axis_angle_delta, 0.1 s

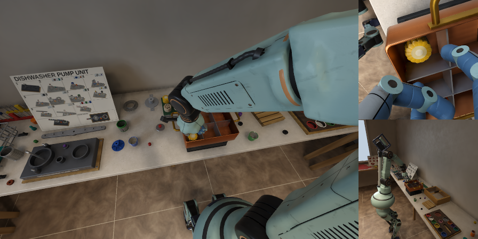R 314 98 183, 14 -14 -98, 70 -68 20, 50, tips 0 28 103, 33 19 152, -28 16 151. Base. Head -10 55. Camera 43 196 674, 57 -10 -82, -17 -98 0

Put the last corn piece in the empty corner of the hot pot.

position: 0.0 0.1 -0.1; rotation: -0.92 0.38 -0.13 0.1; gripper: 5.0; thumb: 0.0 0.0 0.0; index: 0.0 0.0 0.0; middle: 0.0 0.0 0.0
base: 0.6 1.4 0.0
head: 0.1 0.0
